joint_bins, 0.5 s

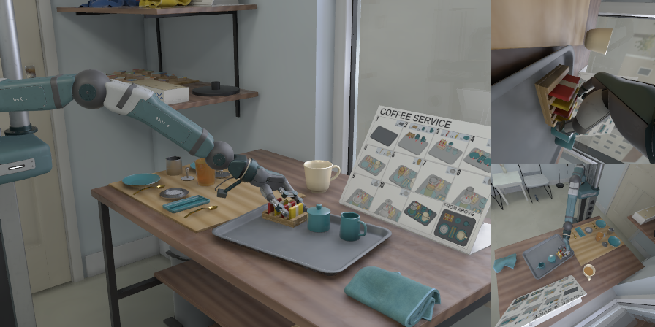R joints -59 77 50 -7 -67, 517 698 42, 77 20 -60, -28 96 -4, 39, tips 16 9 125, 14 81 126, 6 45 63. Torso joints 623. Base. Camera 1595 -168 586, -80 53 -29, 56 83 -2

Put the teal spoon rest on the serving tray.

128 123 133 128 128 118 128 128 128 129 129 128 128 128 135 128 128 128 128
